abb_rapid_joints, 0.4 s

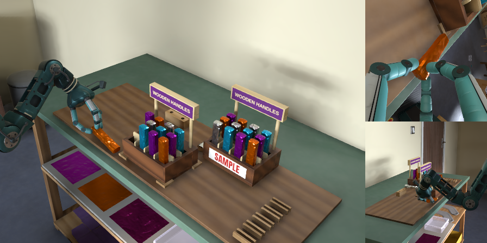R joints -45 18 109 -26 -95 142, 461 172 65, 34 -60 -72, -58 -74 34, 21, tips 0 -23 151, 8 5 149, -20 12 151. Torso joints 607. Base. Camera 436 -1001 834, 23 80 -55, 96 -26 2
MoveAbsJ [-44.6,17.5,109.4,-25.7,-95.4,141.9], vmax, fine, tool0;
g_MoveTo 20.7;
Set_thumb [0.0,-23.0,151.4];
Set_index [8.0,4.6,149.1];
Set_middle [-20.5,11.8,151.2];
Set_torso [607.1];
Set_base [0.0,0.0,0.0];

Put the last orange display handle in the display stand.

MoveAbsJ [-44.7,20.5,112.6,-26.2,-101.0,139.3], vmax, fine, tool0;
g_MoveTo 5.7;
Set_thumb [0.0,-12.0,146.4];
Set_index [6.0,2.6,148.1];
Set_middle [-8.4,1.8,145.2];
Set_base [0.1,0.0,0.0];
